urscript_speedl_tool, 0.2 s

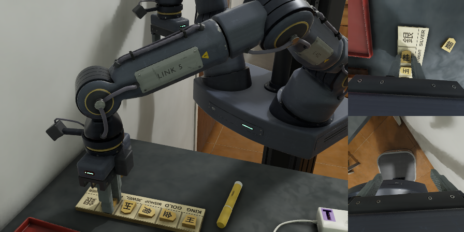R -13 318 896, 0 100 0, -61 0 79, 110. L -120 445 484, 0 100 0, 29 0 96, 23. Camera 469, 0 48 88, 100 1 0

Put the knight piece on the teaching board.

speedl(in_tool([0.000, 0.000, 0.000, 0.00, 0.00, 0.00]), a=5) # right
rq_move(0) # right
speedl(in_tool([0.001, 0.004, 0.005, 0.01, 0.04, 0.00]), a=5) # left
rq_move(179) # left
